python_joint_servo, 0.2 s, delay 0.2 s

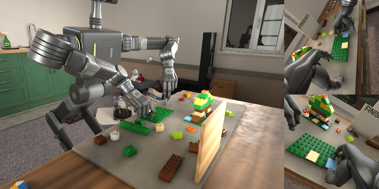R joints 103 37 -120 129 31 -64 116, 429 -67 763, 0 23 -97, 100 3 0, 16, tips 17 25 107, 18 67 108, 6 45 63, -10 43 56, -22 42 51. L joints 100 57 -101 126 69 -47 25, 426 123 818, 0 0 -100, -62 79 0, 73, tips 15 -4 125, 24 -91 127, 6 -94 125, -10 -40 66, -21 -39 59. Torso joints 189. Base. Camera 880 -691 1117, -57 76 -31, 80 60 1
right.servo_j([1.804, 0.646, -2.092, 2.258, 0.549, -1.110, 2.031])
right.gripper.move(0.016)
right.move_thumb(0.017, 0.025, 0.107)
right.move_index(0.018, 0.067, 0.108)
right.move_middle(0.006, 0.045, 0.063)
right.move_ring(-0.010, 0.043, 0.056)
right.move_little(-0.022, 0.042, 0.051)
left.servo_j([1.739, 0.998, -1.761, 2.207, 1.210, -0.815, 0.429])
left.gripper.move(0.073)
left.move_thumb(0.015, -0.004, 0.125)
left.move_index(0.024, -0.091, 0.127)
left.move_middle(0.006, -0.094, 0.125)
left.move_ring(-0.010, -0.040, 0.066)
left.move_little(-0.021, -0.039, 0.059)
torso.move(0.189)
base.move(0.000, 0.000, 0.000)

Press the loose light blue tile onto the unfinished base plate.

right.servo_j([1.789, 0.643, -2.094, 2.250, 0.533, -1.109, 2.035])
right.gripper.move(0.001)
right.move_thumb(0.017, 0.030, 0.104)
right.move_index(0.019, 0.057, 0.104)
right.move_ring(-0.011, 0.043, 0.056)
right.move_little(-0.021, 0.041, 0.052)
left.servo_j([1.739, 1.001, -1.762, 2.209, 1.210, -0.814, 0.428])
left.gripper.move(0.047)
left.move_thumb(0.015, -0.014, 0.125)
left.move_index(0.024, -0.081, 0.126)
left.move_middle(0.006, -0.074, 0.125)
